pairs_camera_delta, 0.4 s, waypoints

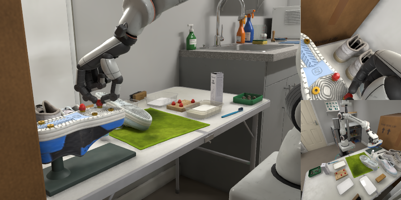R -145 10 841, 3 97 24, -95 -5 31, 1, tips 24 50 155, 26 82 157, 9 63 93, -15 60 83, -31 58 75. Base. Camera 1072, -3 -97 -24

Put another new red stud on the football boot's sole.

position x=+3 y=+2 z=-1 rotation rx=+0.7 ry=+22.1 rz=+5.3 grip=-1 thumb thumb_x=+1 thumb_y=+6 thumb_z=-3 index index_x=+1 index_y=-6 index_z=-3 middle middle_x=+0 middle_y=+1 middle_z=-4 ring ring_x=+0 ring_y=+2 ring_z=-4 little little_x=+0 little_y=+1 little_z=-3 | base forward=+0 left=+0 turn_left=+0.0
